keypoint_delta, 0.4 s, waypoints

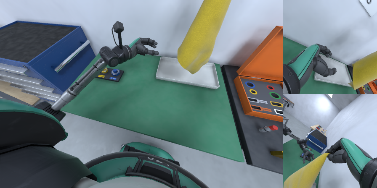R 219 -13 386, -51 84 17, -81 -54 23, 0, tips 15 47 123, 25 53 126, 5 38 120, -10 43 56, -22 42 51. L 55 258 431, 96 29 5, 5 0 -100, 51, tips 15 -14 124, 23 -80 126, 6 -79 125, -10 -40 66, -21 -39 60. Base. Head 16 49. Camera 467, -3 83 55, 100 4 0

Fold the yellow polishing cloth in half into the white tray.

R484496463509508473498505465t502511496i496488496m500502502r500500500l501499501 L490510499488500463509500472t500500500i500501500m500500500r500500500l501500499 E499500
